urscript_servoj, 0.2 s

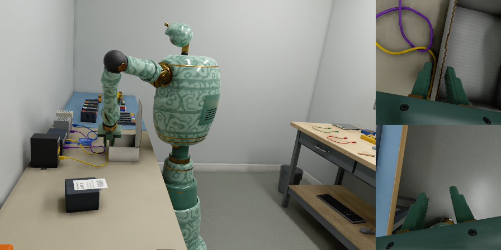R joints 85 80 -106 128 -157 79 -117, 401 -391 133, 40 -18 -90, -42 -91 -1, 37. L joints 24 108 -87 133 32 -9 22, 192 387 67, 31 -31 -90, -71 -70 0, 23. Torso joints 410. Base. Camera -890 1491 627, 48 -84 -26, -84 -52 11
servoj([1.4844, 1.4017, -1.8513, 2.2305, -2.7393, 1.3750, -2.0445]) # right
rq_move(169) # right
servoj([0.4238, 1.8901, -1.5205, 2.3247, 0.5547, -0.1514, 0.3921]) # left
rq_move(201) # left
set_torso([0.410])
set_base([0.000, 0.000, 0.0000])

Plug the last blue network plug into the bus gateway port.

servoj([1.4845, 1.4016, -1.8511, 2.2298, -2.7384, 1.3746, -2.0450]) # right
servoj([0.4367, 1.8890, -1.5330, 2.3238, 0.5458, -0.1500, 0.3943]) # left
rq_move(195) # left
set_base([0.000, 0.000, -0.0001])
